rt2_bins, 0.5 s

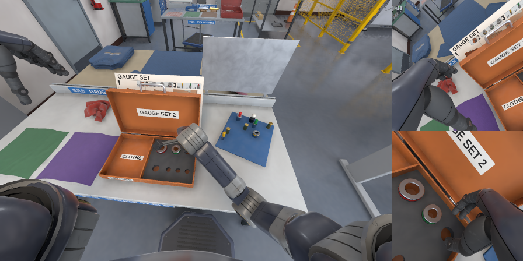R 424 90 85, 0 0 -100, 94 33 0, 43, tips 15 18 125, 24 75 125, 6 75 125, -10 40 66, -21 39 59. L 368 400 413, 0 0 -100, -100 0 0, 96, tips 15 12 123, 21 -106 124, 4 -106 125, -13 -107 122, -28 -104 102. Base. Head 5 52. Camera 108 10 606, 61 5 -79, 9 -100 0

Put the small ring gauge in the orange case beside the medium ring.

0 128 53 135 128 129 85 141 128 128 128 128 128 128 128 128 128 128 128 128 128 128 128 128 128 128 128 128 128 0 128 128 128 128 128 128 128 128 128 128 128 128 128 128 128 128 128 128 128 128
